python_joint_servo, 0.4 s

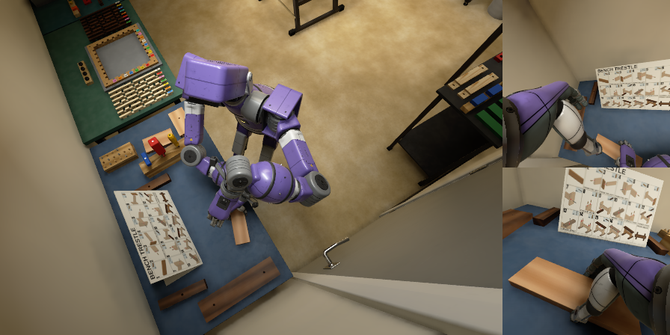R joints 79 -11 -101 80 -158 103 -30, 420 155 820, 25 22 -94, 67 -74 0, 64, tips 16 0 125, 21 79 125, 4 79 125, -12 80 122. L joints 117 50 -51 108 85 -106 60, 462 177 1251, -13 -18 -97, -99 -1 13, 77, tips 15 0 124, 21 -92 126, 4 -93 125, -12 -93 122. Torso joints 461. Base. Camera 560 411 2111, -29 -23 -93, -49 87 -6
right.servo_j([1.375, -0.198, -1.770, 1.398, -2.752, 1.799, -0.520])
right.gripper.move(0.064)
right.move_thumb(0.016, 0.000, 0.125)
right.move_index(0.021, 0.079, 0.125)
right.move_middle(0.004, 0.079, 0.125)
right.move_ring(-0.012, 0.080, 0.122)
left.servo_j([2.047, 0.870, -0.894, 1.892, 1.489, -1.855, 1.041])
left.gripper.move(0.077)
left.move_thumb(0.015, 0.000, 0.124)
left.move_index(0.021, -0.092, 0.126)
left.move_middle(0.004, -0.093, 0.125)
left.move_ring(-0.012, -0.093, 0.122)
torso.move(0.461)
base.move(0.000, 0.000, 0.000)

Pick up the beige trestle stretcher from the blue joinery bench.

right.servo_j([1.412, -0.181, -1.744, 1.471, -2.730, 1.843, -0.525])
right.gripper.move(0.049)
right.move_thumb(0.017, 0.036, 0.122)
right.move_index(0.020, 0.059, 0.121)
right.move_middle(0.004, 0.066, 0.122)
right.move_ring(-0.012, 0.078, 0.121)
left.servo_j([1.932, 0.862, -0.876, 1.773, 1.612, -1.720, 1.091])
left.gripper.move(0.051)
left.move_thumb(0.015, -0.022, 0.123)
left.move_index(0.021, -0.078, 0.125)
left.move_middle(0.004, -0.082, 0.124)
left.move_ring(-0.012, -0.080, 0.122)
